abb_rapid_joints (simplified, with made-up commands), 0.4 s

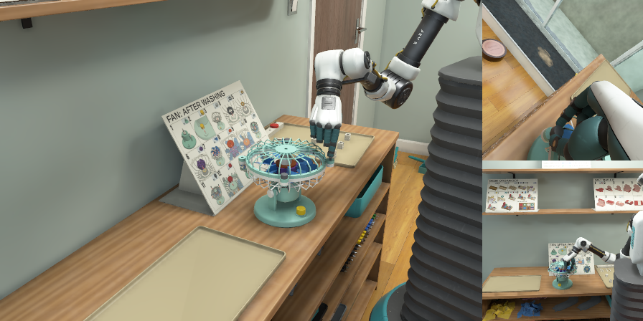R joints 8 20 114 38 -86 -22, 454 -249 185, 1 0 -100, 82 57 1, 4, tips 16 33 124, 16 59 125, 6 45 63, -10 43 56, -22 42 51. Torso joints 455. Base. Camera 1330 347 627, -63 -66 -41, -72 69 -2
MoveAbsJ [8.2,19.7,114.0,37.8,-86.2,-22.0], v10, fine, tool0;
g_MoveTo 3.9;
Set_thumb [15.9,33.1,123.9];
Set_index [16.1,59.4,125.0];
Set_middle [6.4,44.6,63.2];
Set_ring [-9.9,43.1,55.8];
Set_little [-21.6,41.5,51.2];
Set_torso [455.4];
Set_base [0.0,0.0,0.0];

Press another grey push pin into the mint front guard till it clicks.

MoveAbsJ [7.8,19.2,113.1,37.4,-85.3,-22.8], v20, fine, tool0;
g_MoveTo 0.0;
Set_thumb [19.0,59.4,112.8];
Set_index [20.3,34.4,114.0];
Set_middle [6.4,44.6,63.1];
Set_ring [-9.9,43.0,56.8];
Set_little [-21.0,40.6,52.0];
Set_base [-0.1,0.0,0.0];
